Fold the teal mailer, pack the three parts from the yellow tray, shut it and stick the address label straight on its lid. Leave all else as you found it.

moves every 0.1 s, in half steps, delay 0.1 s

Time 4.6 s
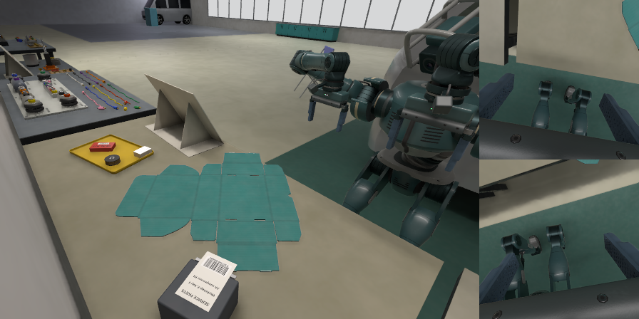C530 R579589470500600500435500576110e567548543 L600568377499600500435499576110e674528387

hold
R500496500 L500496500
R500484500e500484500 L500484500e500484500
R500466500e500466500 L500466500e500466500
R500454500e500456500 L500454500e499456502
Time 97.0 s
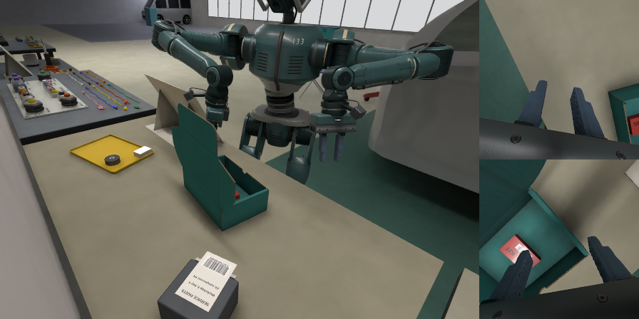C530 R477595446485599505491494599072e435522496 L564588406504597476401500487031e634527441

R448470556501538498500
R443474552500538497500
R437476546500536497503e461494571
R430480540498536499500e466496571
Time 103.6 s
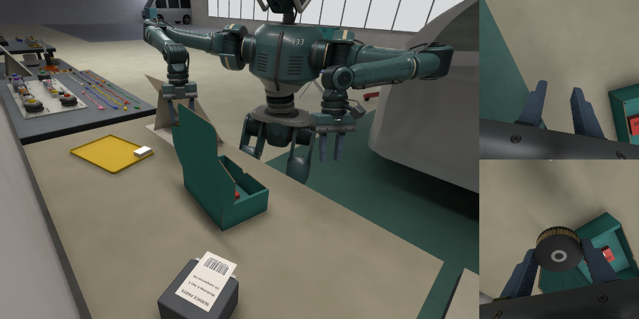C530 R456586460506599489596497529055e415523534 L564588406504597476401501487031e634528441

R586490447498488499500
R583500439498488499500e539484413
R575512433497488497500e547490414
R569520427496488499500
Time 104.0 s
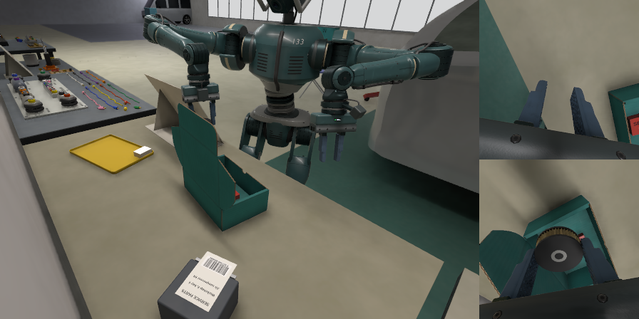C530 R475584448508599489593497537055e422519515 L564588406504597476401501487031e634527441

R560528425496488499500
R556534421496488499500
R549542421496488499500
R543548421494488500500
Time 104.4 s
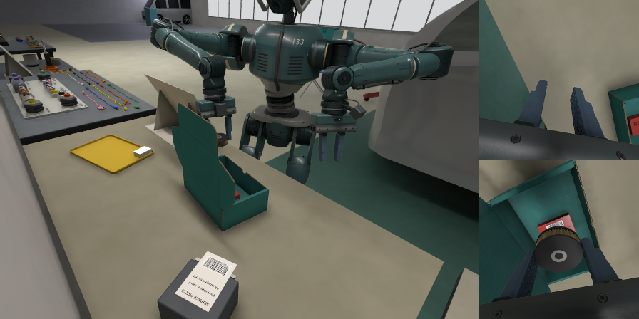C530 R489591432510599488589497546055e434521497 L564588406504597476401501487031e634527441

R537552422494488500500
R532552422494488500500
R525548430494488500500
R519544440494490500500
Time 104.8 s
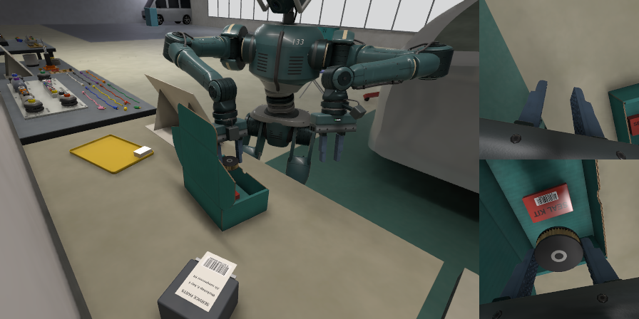C530 R498602415511598486584498554055e447530484 L564588406504597476401501487031e634527441

R513536453494492500500
R508526465496494502500
R503514481
R500504494
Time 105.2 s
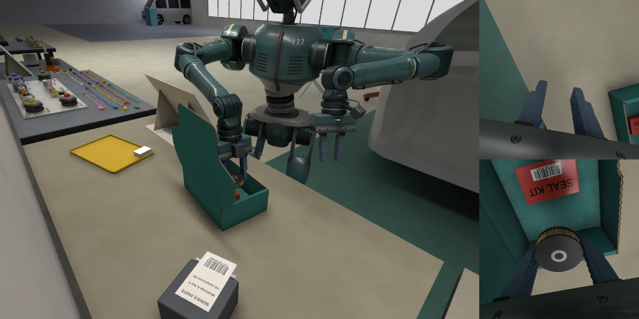C530 R501609405512598484581500558055e458537478 L564588406504597476401500487031e634527441

hold
hold
hold
R501526498
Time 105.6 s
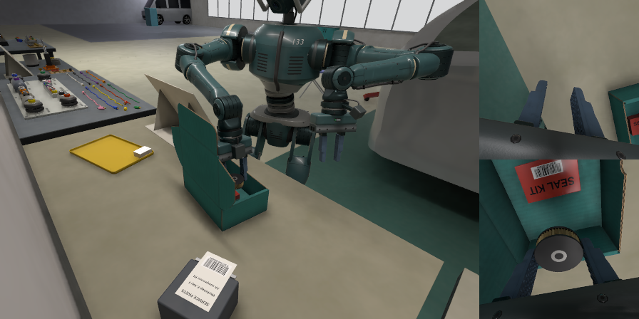C530 R501609405512598483581500558055e458537478 L564588406504597476401500487031e634528441

R504552498
R503570500
R500576500
R500572500
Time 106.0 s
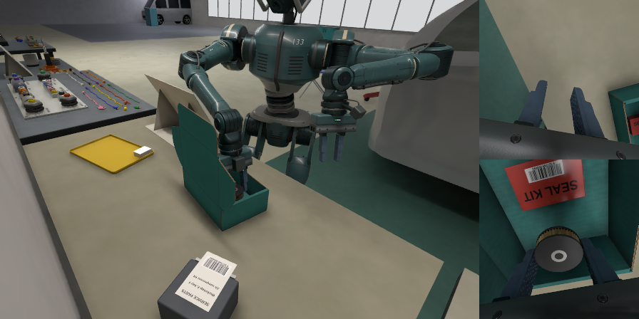C530 R501621405512598483581500558055e460543478 L564588406504597476401500487031e634528441

R500562500
R502546501
R499532502
R500516500
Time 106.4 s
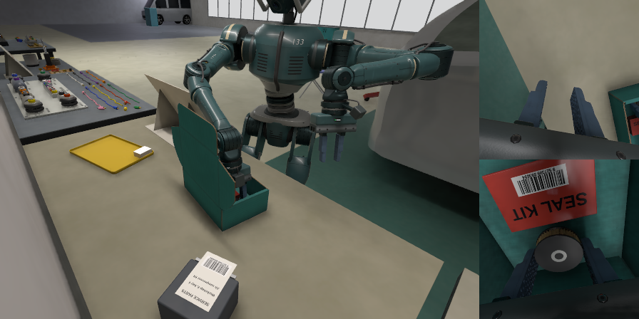C530 R502633405512598483581500558055e464552477 L564588406504597476401500487031e634528441

hold
hold
R500502500500498500512
hold
hold
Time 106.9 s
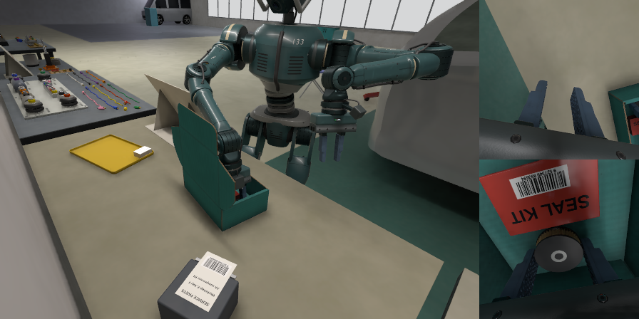C530 R501634405512598483581500559055e464553477 L564588406504597476401500487031e634528441

hold
hold
hold
R500472500
R500442500
